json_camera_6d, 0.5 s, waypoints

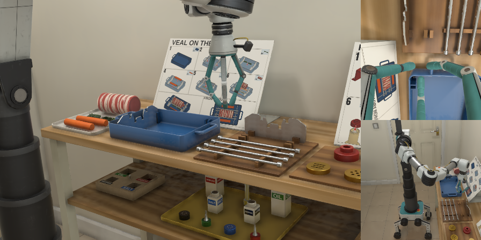R 133 -49 1362, 7 96 27, -91 17 -37, 26, tips 0 -19 199, 16 10 200, -17 10 200. Base. Camera 1251, -6 -96 -28
{"arm": {"position": [0.133, -0.049, 1.362], "rotation": [0.405, 0.221, -0.887, -0.912, 0.170, -0.374], "gripper": 0.026, "thumb": [0.000, -0.019, 0.199], "index": [0.016, 0.010, 0.200], "middle": [-0.017, 0.010, 0.200]}, "base": [0.000, 0.000, 0.000]}

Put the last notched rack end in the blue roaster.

{"arm": {"position": [0.262, -0.025, 1.311], "rotation": [0.783, 0.127, -0.608, -0.618, 0.259, -0.742], "gripper": 0.026, "thumb": [0.000, -0.020, 0.199], "index": [0.016, 0.010, 0.200], "middle": [-0.016, 0.010, 0.200]}, "base": [0.000, 0.000, 0.000]}
